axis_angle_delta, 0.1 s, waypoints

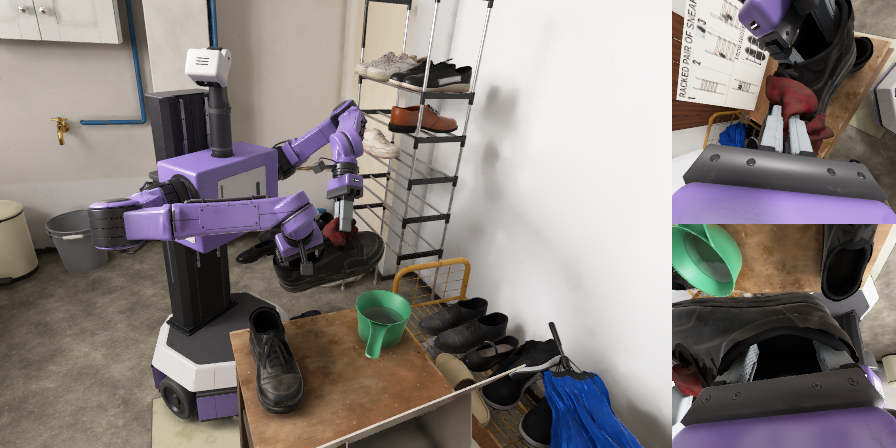R 454 -147 765, -23 47 -85, -56 -78 -27, 77. L 506 -55 841, 31 -47 -82, -80 33 -49, 10. Base. Camera 951 -834 1277, -46 77 -43, 84 54 6

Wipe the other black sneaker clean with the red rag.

right position: 0.4 0.1 0.1; rotation: 0.03 -0.98 0.21 4.0; gripper: 9.4
left position: 5.2 6.4 0.4; rotation: 0.18 0.38 -0.91 1.0; gripper: 0.6
base: 0.0 0.0 -0.1
